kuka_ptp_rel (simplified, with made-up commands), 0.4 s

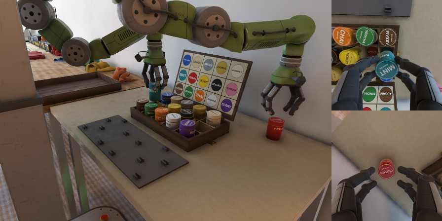R joints 20 29 36 28 142 116 -21, 604 -392 890, -1 1 -100, -79 61 1, 50, tips 18 -33 146, 18 32 146, -18 33 147, -18 -33 147. L joints -28 -19 49 87 109 161 47, 391 35 910, 0 0 -100, -1 100 0, 32, tips 19 24 146, 18 -24 146, -18 -26 146, -18 26 146. Torso joints 755. Base. Camera -155 -707 1189, 58 71 -39, 78 -63 1

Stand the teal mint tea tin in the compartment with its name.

R: PTP_REL {A1 -0.10, A2 1.03, A3 -1.93, A4 -0.38, A5 0.89, A6 -1.79, A7 0.75}
R: GRIP(49.9)
L: PTP_REL {A1 0.03, A2 0.11, A3 -0.09, A4 -0.05, A5 0.04, A6 -0.04, A7 0.01}
L: GRIP(16.8)
